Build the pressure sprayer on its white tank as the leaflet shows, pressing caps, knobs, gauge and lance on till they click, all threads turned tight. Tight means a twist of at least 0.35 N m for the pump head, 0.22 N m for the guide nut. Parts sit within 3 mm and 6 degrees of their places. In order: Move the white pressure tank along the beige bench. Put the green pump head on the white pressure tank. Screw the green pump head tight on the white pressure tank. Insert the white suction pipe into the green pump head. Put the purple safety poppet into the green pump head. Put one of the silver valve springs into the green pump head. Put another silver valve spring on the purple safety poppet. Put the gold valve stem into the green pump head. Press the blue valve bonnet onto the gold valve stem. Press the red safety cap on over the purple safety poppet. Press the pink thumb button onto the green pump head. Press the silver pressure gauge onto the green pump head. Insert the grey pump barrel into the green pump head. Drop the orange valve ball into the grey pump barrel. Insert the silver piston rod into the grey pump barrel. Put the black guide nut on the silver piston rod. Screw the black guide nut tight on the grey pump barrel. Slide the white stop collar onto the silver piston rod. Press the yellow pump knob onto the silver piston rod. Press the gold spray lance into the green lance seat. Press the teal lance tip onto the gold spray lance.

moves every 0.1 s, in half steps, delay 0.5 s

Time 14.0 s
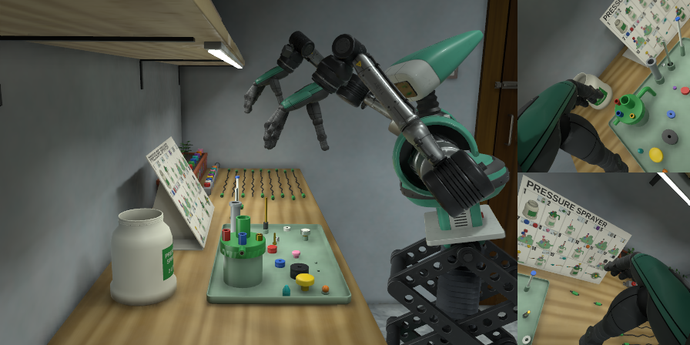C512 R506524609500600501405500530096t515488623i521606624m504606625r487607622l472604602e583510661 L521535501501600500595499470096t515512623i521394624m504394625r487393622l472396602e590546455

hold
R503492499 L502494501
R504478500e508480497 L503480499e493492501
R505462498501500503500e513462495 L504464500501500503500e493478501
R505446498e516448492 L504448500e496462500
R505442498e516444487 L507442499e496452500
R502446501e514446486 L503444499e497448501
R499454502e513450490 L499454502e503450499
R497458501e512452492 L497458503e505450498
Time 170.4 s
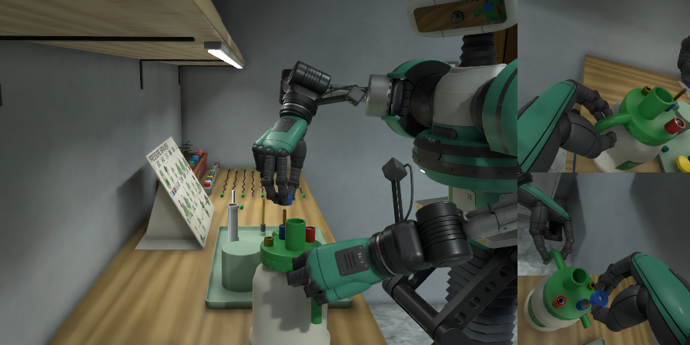C512 R513550446500600500444500417018t515529624i524562626m507563625r490543556l478541551e526507553 L523575415484561578596493525021t515471624i524436626m506435625r490459566l478461560e625508359

R500510500
hold
R502502501
hold
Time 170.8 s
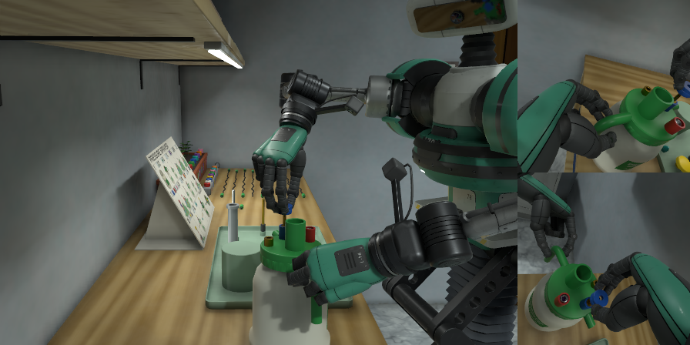C512 R513554446500600499444500417018t515529624i524562626m507563625r490543556l478541551e526509553 L523575415484561578596493525021t515471624i524436626m506435625r490459566l478461560e625508359

hold
hold
R500510500t502522493i498489496m499489496r500500501
R500518500t503529489i498485494m499485494
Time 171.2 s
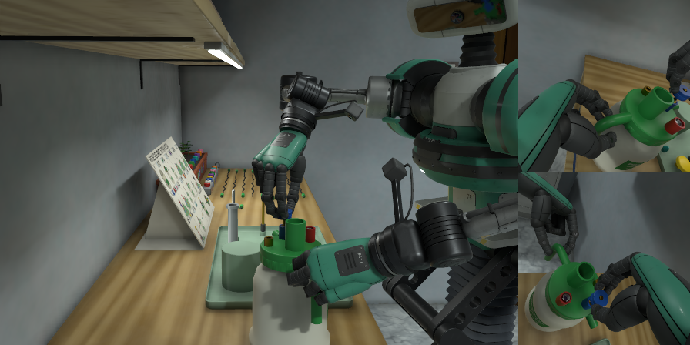C512 R513556446500600500444500417018t515529624i524562626m507563625r490543556l478541551e526510553 L523575415484561578596493525021t515471624i524436626m506435625r490459566l478461560e625508359

R500518500t503530488
R500510500i498485494m499485493r500500499
R502508501
R502508501
R500506500
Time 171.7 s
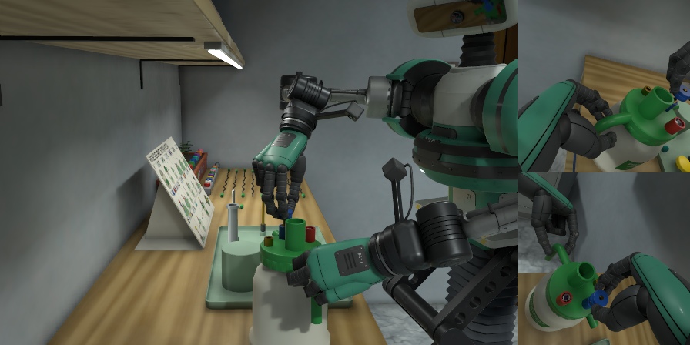C512 R513557446500600500444500417017t515530624i524561625m506563625r490543556l478541551e526511553 L523575415484561578596493525021t515471624i524436626m506435625r490459566l478461560e625508359

hold
R500500500
hold
hold
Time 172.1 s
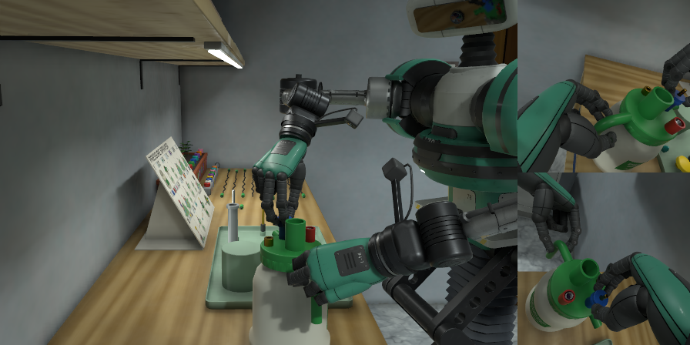C512 R513559446500600499444500417016t515530624i525560625m506563626r490543556l478541551e526512553 L523575415484561578596493525021t515471624i524436626m506435625r490459566l478461560e625508359

Rt506543477i495478491m499477488
Rt510554463i493471485m499471482
R500504500t510554462i492473486m499470481
R500510500t506547465i495487493m500459473
R500518500t505542470i496486492m501458474e500500500
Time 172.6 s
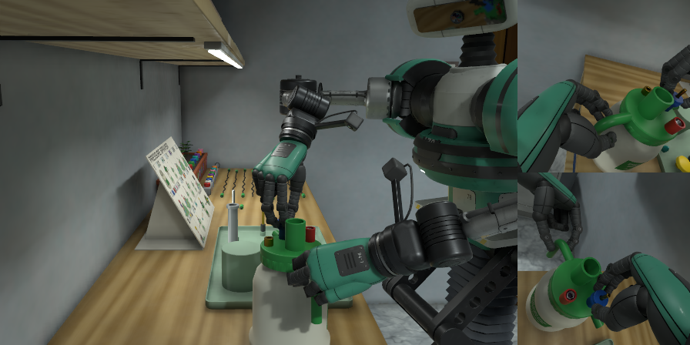C512 R513560446500600499444500417016t515530624i525560625m506563626r490543556l478541551e526512553 L523575415484561578596493525021t515471624i524436626m506435625r490459566l478461560e625508359

R500522500503500499500t507543469i497485491m501456473
R498526499t506542471i497487492m501459475
R499530497t505538476i498491494m501464481
R499536497t506539475i498493496m501467484
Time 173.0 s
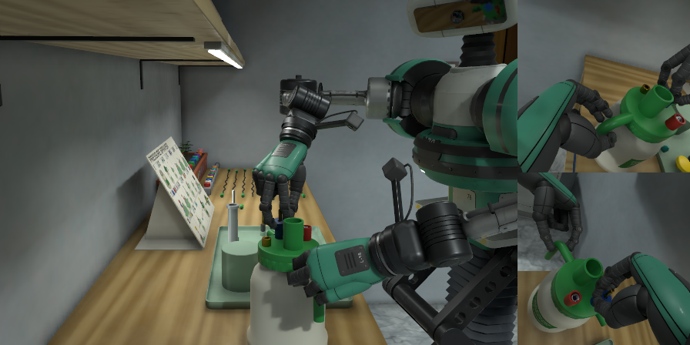C512 R513560446500600499444499417001t517541621i522545619m503569627r490543556l478541551e526512553 L523575415484561578596493525021t515471624i524436626m506435625r490459566l478461560e625508359

R498540499t505537478i499494497m501468485
Rt505535479i499496497m500469485
R495528502t504532482i498495497m499471487r500501499l500501499
Rt504526488i499499500m498475490r500501498l500501498
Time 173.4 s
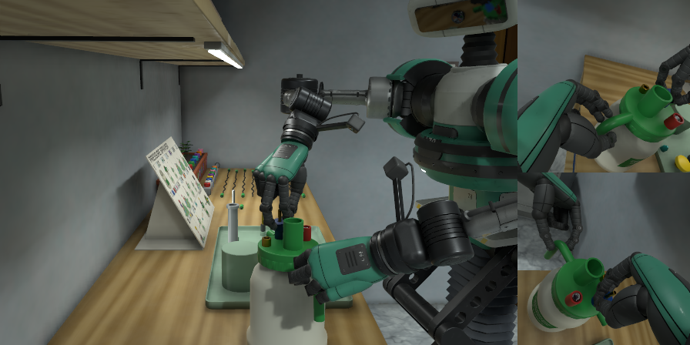C512 R513561446499600499444498417001t516539622i521543619m504569627r490543556l478541551e526512553 L523574416484561578596493525021t515471624i524436626m506435625r490459566l478461560e625508359

Rt503519492i500502501m498479492r500501498
Rt504511496i502506502m499483494r500501498l500501498
Rt503504500i502510504m498487497
Rt503502500i502511504m498489497r499500500l500500501
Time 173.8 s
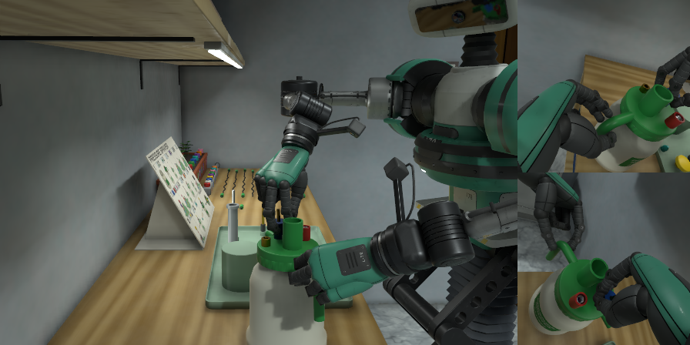C512 R514563446499600497444497417000t515540622i522543620m508566626r490543556l478541551e526513554 L523574415484561578596493525021t515471624i524436626m506435625r490459566l478461560e625508359

Rt503507498i502509503m498486495r500499502l501499502
R498512499t501504499i501503502m500493498r500500501l501499501
R501500503t499501500i500498500m501501501r500500499l500500499
R504494502t499499499i500499499m500503500
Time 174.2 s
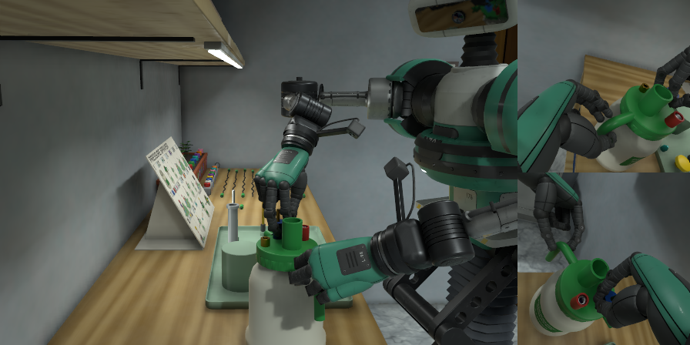C512 R514563446499600497444497417001t513538623i521543620m508566627r490544554l478543549e526513554 L523574416484561578596493525021t515471624i524436626m506435625r490459566l478461560e625508359

Rt499499500i500500499m500503500
Rt500498499i500502499m500503499
Rt500498500i500503500m500503500
R500496500503500499500t501492500i502518503m499505498r500499504l501499503
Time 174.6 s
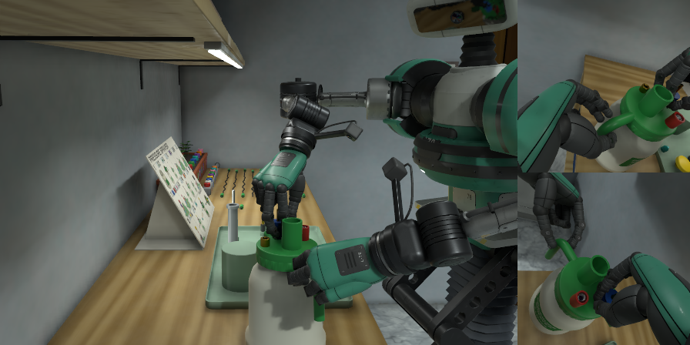C512 R513564446500600498444498417003t514537624i521545621m507564627r490543555l478542550e526514554 L523575416484561578596493525022t515472624i524436626m506435625r490459566l478461560e625508359

R499490497505500498500t502491501i502526505r500498507l501497506
R498480499507500499500i502528504m498501497r500498508l501498505
R497464503i501521502r500500505l501498506
R496462505i501512500m499497499r500500502l501500503
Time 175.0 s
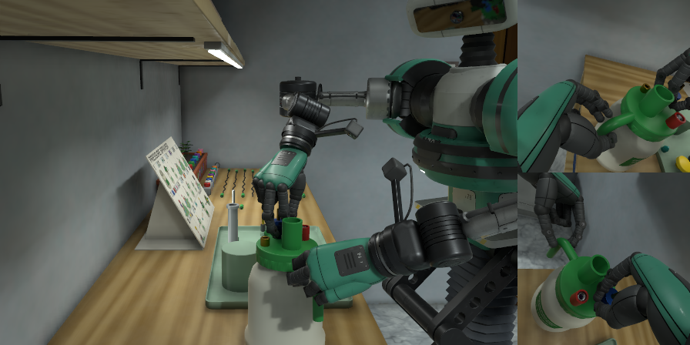C512 R513564446500600500444500417007t513535623i521545620m508569628r490543554l477543549e526513553 L522575415484561578596493525021t515472624i524436626m506435625r490459566l478461560e625508359

R497476503i501505500m500496500r500500502l500500503
Ri501500501m501496501r500500502l500500502
Ri501497501r500500502
Ri500494501r500500502l501500501
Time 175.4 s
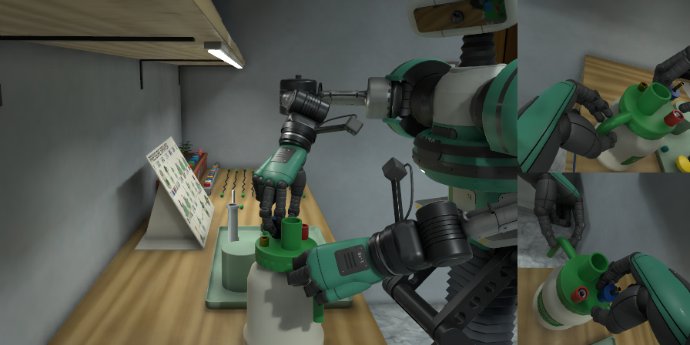C512 R513561446501600503444503417033t515526624i523573625m506574625r490541561l478540554e526511552 L522575415484561578596493525021t515471624i524436626m506435625r490459566l478461560e625508359

R502500501i500493500r500499501l501500501
Ri500492500r500499501
Ri500492500r500499501
Ri500493499
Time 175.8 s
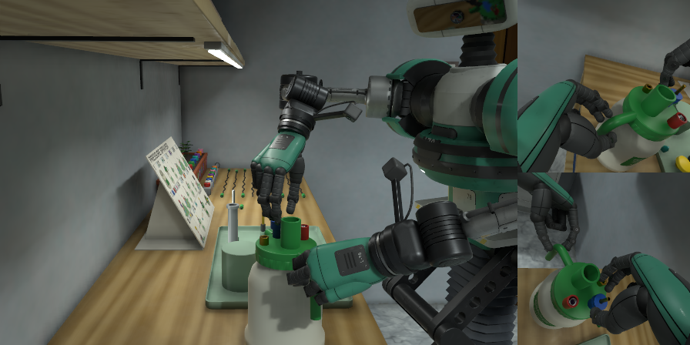C512 R512557447501600503444503417035t515525624i524580626m506570625r490541564l478539558e526509552 L523575415484561578596493525021t515471624i524436626m506435625r490459566l478461560e625508359

hold
Ri500496499
hold
Rt500503500i500496500m500495500
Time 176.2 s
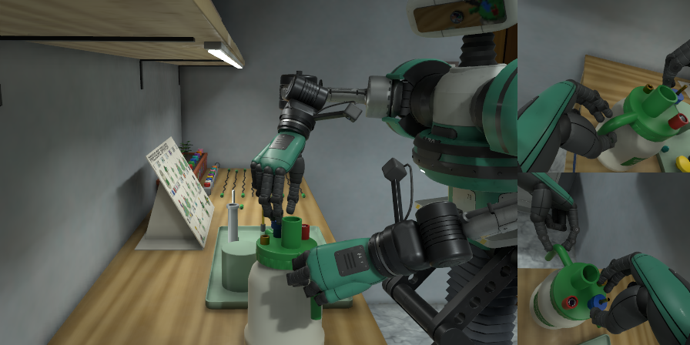C512 R513557447501600503444503417031t515525624i524573626m507569625r490540566l479539559e526509552 L523575415484561578596493525021t515471624i524436626m506435625r490459566l478461560e625508359

Rt500509500i500496500m500489500
Rt500510500i500496500m500494499
Rt500504500i500496500m500495499
Rt500503500i500496500m500498500
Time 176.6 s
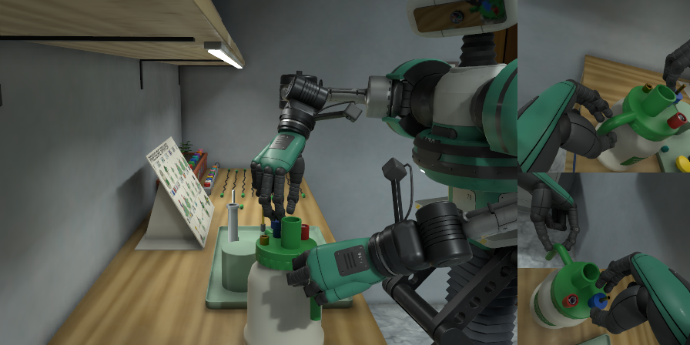C512 R513557447501600503444503417028t515525624i524567625m507569625r490540566l479539559e526509552 L522575415484561578596493525021t515471624i524436626m506435625r490459566l478461560e625508359

Rt500503499i500499500m500499500
Rt502521492i499492497m499490496r500500498l500500499
Rt505538480i497482492m498481490r500500497l500500497
Rt507539475i496479490m498480488r500500497
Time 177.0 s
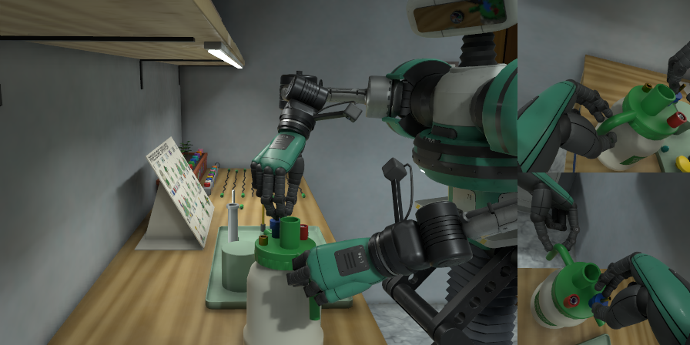C512 R513557447501600503444503417013t515533624i524562625m507561625r490540566l479539559e526509552 L523575415484561578596493525021t515471624i524436626m506435625r490459566l478461560e625508359

Rt504527483i497485493m498486492r500500497l501501497
R497500503t498485505i500505503m498507504r500500502l500500502
R490502509496498500500r500500502l500499503
R484506513493498501500m500512506r500501503
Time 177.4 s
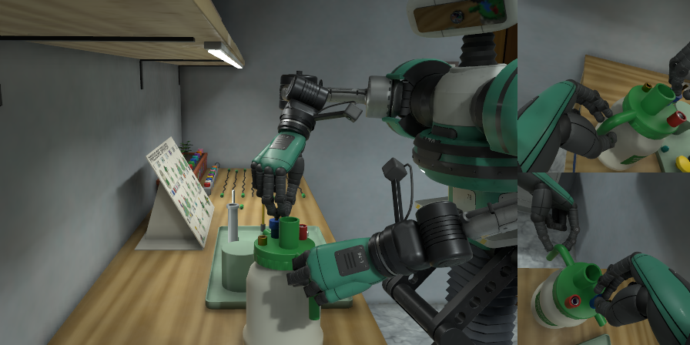C512 R513557447501600503444503417000t516548619i523555623m507552622r490540564l479539558e526510552 L523575415484561578596493525021t515471624i524436626m506435625r490459566l478461560e625508359

R487510510m500506502r500500502
R494512504t499498501i500501500m500503501
R500518500
R501516498m501502501
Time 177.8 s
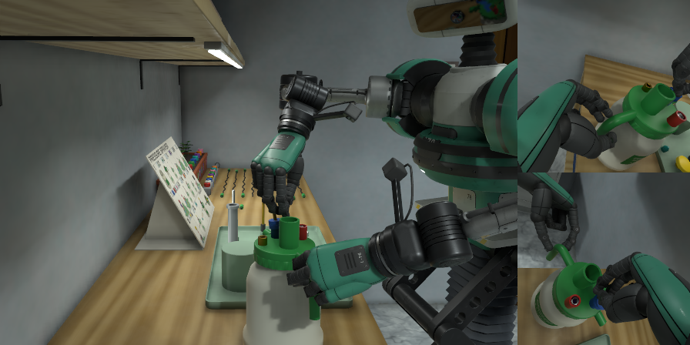C512 R512557447501600502444503417000t516543622i524558626m506553624r490540564l479539558e526510553 L523575415484561578596493525021t515471624i524436626m506435625r490459566l478461560e625508359

R502520501t500501500i500500499m501502501
R503522503i500499500m501503502
R503526503m501504503
R504530502m501506504e500504500
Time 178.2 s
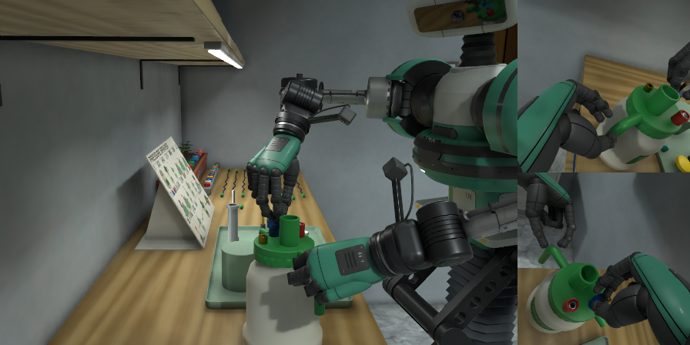C512 R510558448500600500445500417009t515535624i524559626m506557624r490540566l479539559e526511555 L523575415484561578596493525021t515471624i524436626m506435625r490459566l478461560e625508359

Rt501510497i499496498m500500501r500500499l500501499
R503520503t502518494i498492497m500496500r500500497l501501498
R503500503t502520493i498492497m499495499l501501497
R502486501t503523491i498493497m499493498r500500497
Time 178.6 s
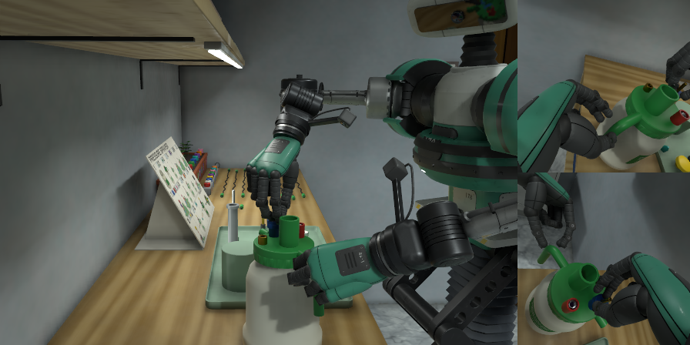C512 R510559448499600499445499417008t515535624i524558626m506557623r490540566l479539559e526512555 L523575415484561578596493525021t515471624i524436626m506435625r490459566l478461560e625508359

R500486500t502518492i499497498m499493498r500500497l500500498
R500490500t500492502i501507502m501502502r500500502l500500502
Rt500489503m501505503r500501503l500499504
Rr500501503
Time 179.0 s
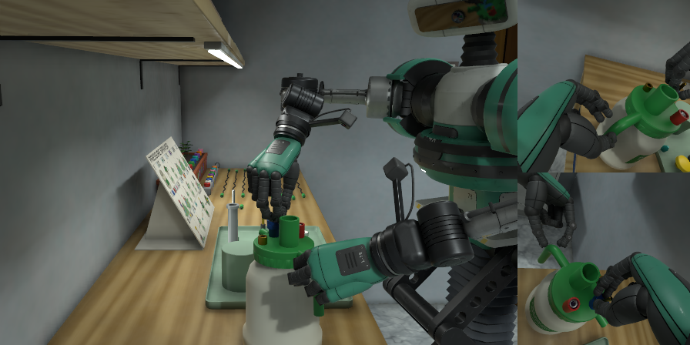C512 R510559449500600500445500417000t515539623i522551623m506557623r490540564l479540557e526511555 L523575415484561578596493525021t515471624i524436626m506435625r490459566l478461560e625508359

Rr500500502
hold
R500498500t500496500i501503500m500503500
R499490497t500493500i501508500m500507500
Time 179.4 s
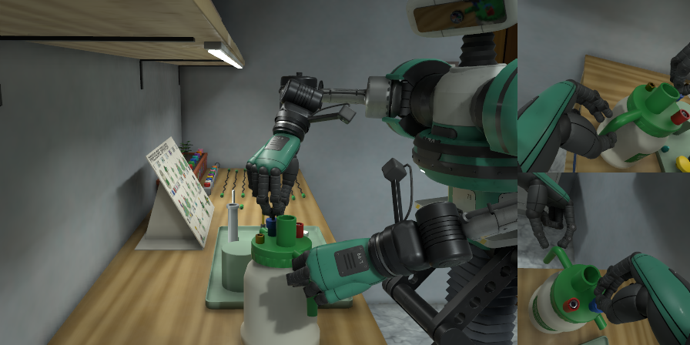C512 R510557449501600500445501417002t515539623i523557625m506557625r490540564l479539558e526510555 L523575415484561578596493525021t515471624i524436626m506435625r490459566l478461560e625508359

R499482497499500502500i501509500
R499472497i500508501
R499468502i500506501
R495468517500498500500i500500501
R489476539500494500500i500497500
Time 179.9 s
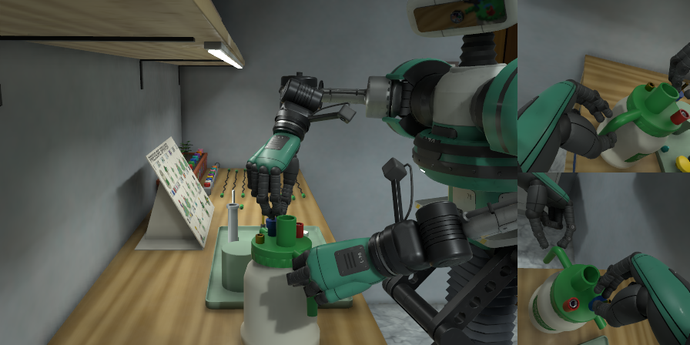C512 R510557449501600500445501417011t515534624i523559625m506560625r490540566l479539560e526510555 L523575415484561578596493525021t515471624i524436626m506435625r490459566l478461560e625508359

R479498572500490500500
R474522595500488500500
R474538606501488498500e537522595
R478546606501486498500e543520589
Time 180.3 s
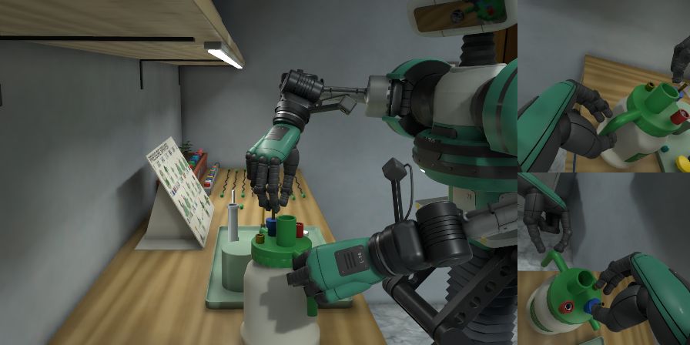C512 R510551449500600500445500417023t515529624i524569626m506565625r490540566l479539560e527508556 L523575415484561578596493525021t515471624i524436626m506435625r490459566l478461560e625508359

R484552602500486500500e549522585
R489556601500486500500
R493560601501486498500
R495558602501486498500
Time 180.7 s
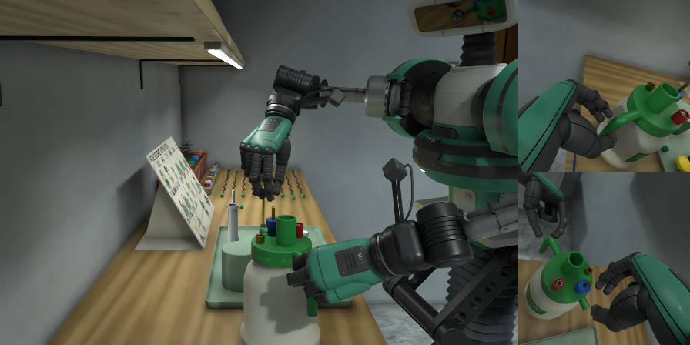C512 R506551461499600500449499414022t515529624i524566626m506565625r490540566l479539560e530510567 L523575415484561578596493525021t515471624i524436626m506435625r490459566l478461560e625508359

R498558599500486500500
R502558600500486500500
R507558600500490500500
R508556601503494499500
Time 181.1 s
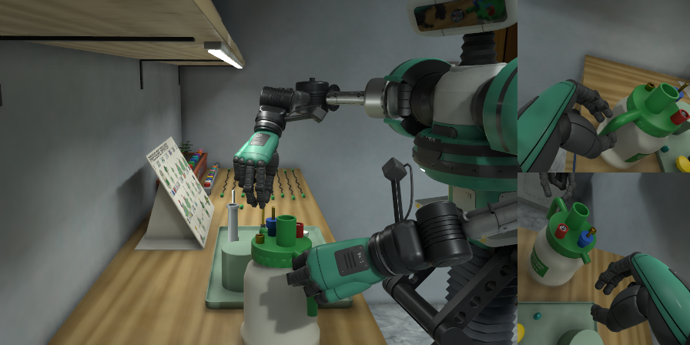C512 R502563484500600500459499409022t515528624i524565625m506565625r490540566l479539560e543516589 L523575415484561578596493525021t515471624i524436626m506435625r490459566l478461560e625508359

R508556601
R508556601
R511556600500500500500
R513556600
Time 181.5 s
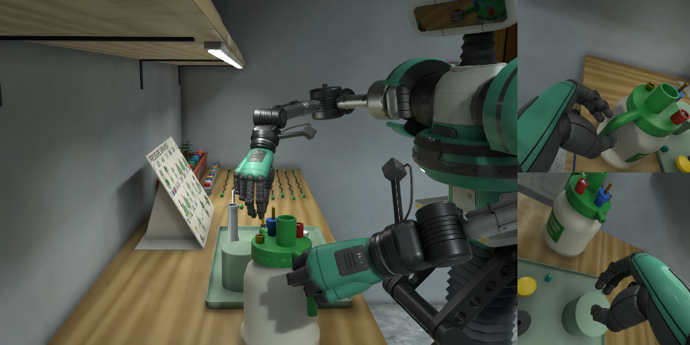C512 R502573502500600499467499406022t515528624i524565625m506565625r490540566l479539560e552518598 L523575415484561578596493525021t515471624i524436626m506435625r490459566l478461560e625508359

R513558600
R512558591
R509554567
R506546539
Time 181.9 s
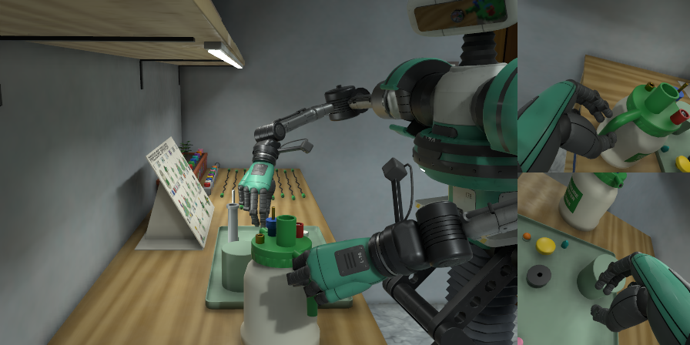C512 R504586525500600500469500405022t515528624i524565625m506565625r490540566l479539560e568518608 L523575415484561578596493525021t515471624i524436626m506435625r490459566l478461560e625508359

R502526516
R500510504
hold
hold
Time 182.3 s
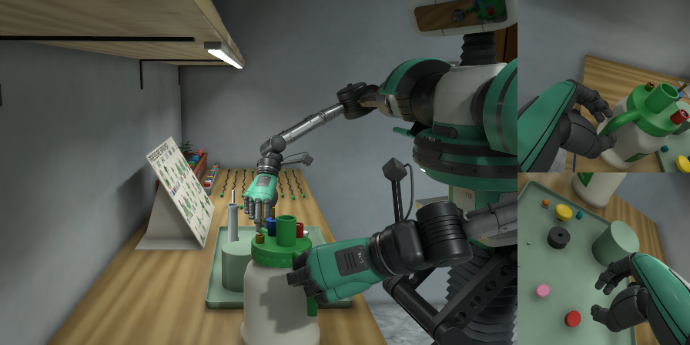C512 R506598544500600500469500405022t515528624i524565625m506565625r490540566l479539560e576517611 L523575415484561578596493525021t515471624i524436626m506435625r490459566l478461560e625508359

hold
R503506497t500494500i500505500m500505500 L498500506502500496500
R506514496 L497500512503502493500
R509522495t500496500 L495500517504502491500
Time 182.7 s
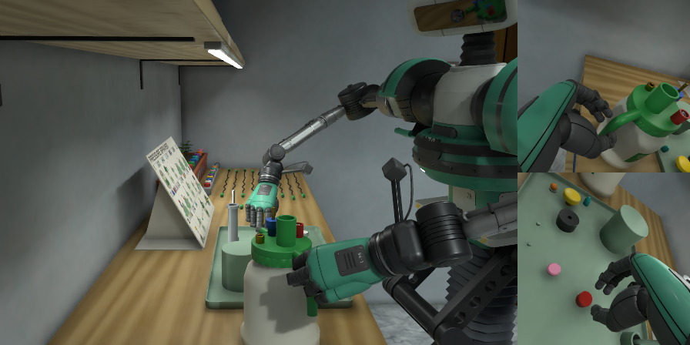C512 R506603548500600500469500405022t515528624i524565625m506565625r490540566l479539560e576517611 L523575415484561578596493525021t515471624i524436626m506435625r490459566l478461560e625508359

R509526495 L493500517504500491500
R508530497 L495500513502500490500
R504530500 L498500510501500492500
R502524501
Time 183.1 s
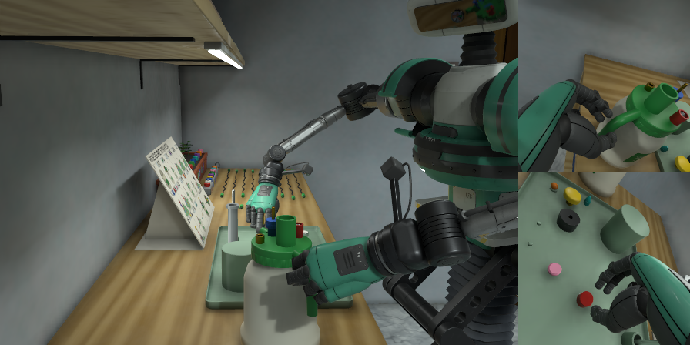C512 R507604547500600500469500405028t515526624i524568625m506568625r490540566l479539560e576518611 L522575416485560578596491525021t515471624i524436626m506435625r490459566l478461560e625508359

R500516500
hold
hold
hold
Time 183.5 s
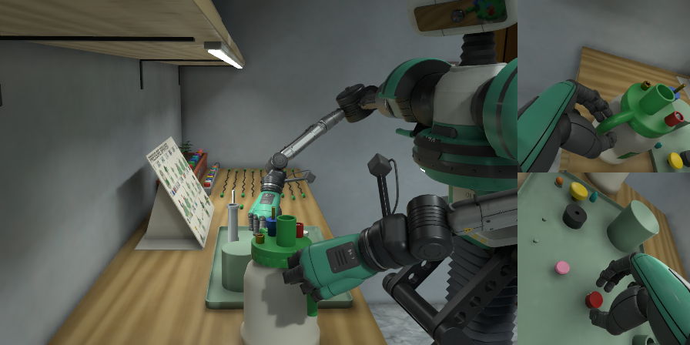C512 R508610547500600500469500405032t515523624i524570626m506570625r490540566l479539560e574519610 L521575420490560580596484524021t515471624i524436626m506435625r490459566l478461560e624513359

Rt500502500i500497500m500497500
R500500500t500508500i500491500m500492500
Rt500512500i500488500m500488500
Rt500510500i500494500m500495500
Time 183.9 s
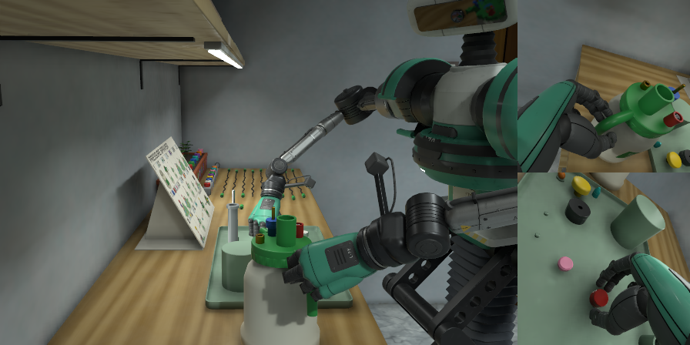C512 R508613547500600500469500405032t515523624i524570626m506570625r490540566l479539560e573520610 L521575420490559580596483524021t515471624i524436626m506435625r490459566l478461560e624513359

Rt501502499i499498499m500499499
Rt501507497i499496498m499497498r500500498l500501498 L499500502
Rt501512496i499493498m499494497r500500497l501500497
Rt502514496i499493498l501500497
R502496496500498500500t502515496i499492497m500493497r500500497l501500497
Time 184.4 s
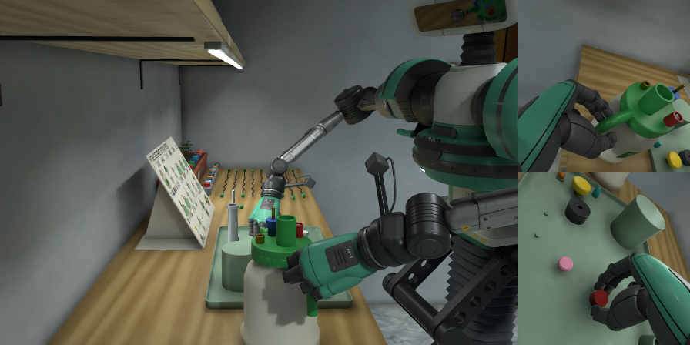C512 R508612546500600500469500405020t515528625i524563626m507563626r490540566l479539560e573520610 L521575420490559580596483524021t515471624i524436626m506435625r490459566l478461560e624513359

R502476486500492500500r500500497
R504454469500484500500r500500497l500500498
R506442442500474500500i498492498r500500497l500500498
R510442418500466500500e463502485
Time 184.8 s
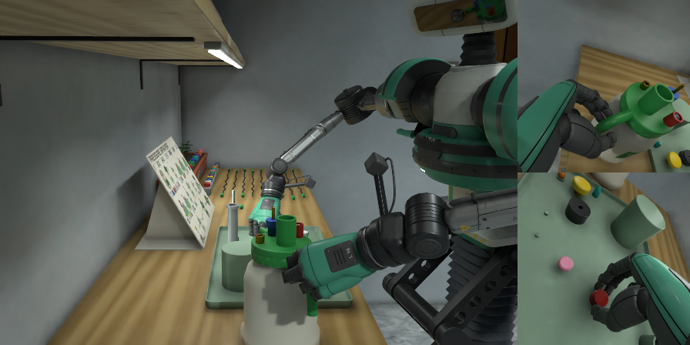C512 R508613547500600500469500405019t515529624i524563626m506563625r491540564l479539557e573520610 L521575420490559580596483524021t515471624i524436626m506435625r490459566l478461560e624514359

R512444403498462499500m500494498r499501497l500501498
R508446402500462500500
R510446402500462500500
R510444402498462499500r500501499l500501499
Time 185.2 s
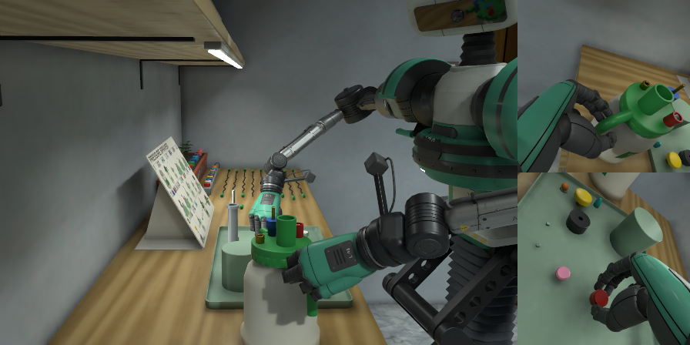C512 R509605541500600500479500402019t515529624i524562625m506563625r491540560l479539554e572520609 L521575420490559580596483524021t515471624i524436626m506435625r490459566l478461560e624514359

R510442402498464499500
R507440403498464499500e429498445
R506440405500462500500t501514496r500501499l500501499e428492438
R506440407500462500500e429492430
